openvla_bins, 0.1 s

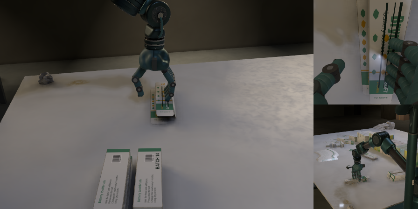R -9 -41 999, -1 89 46, 100 0 2, 65, tips 0 -43 144, 35 41 147, 12 41 147, -12 41 147, -35 41 147. Camera 469, -2 -89 -46

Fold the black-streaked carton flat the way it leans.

125 131 130 128 128 128 134 128 128 128 128 128 128 128 128 128 128 128 128 128 128 128
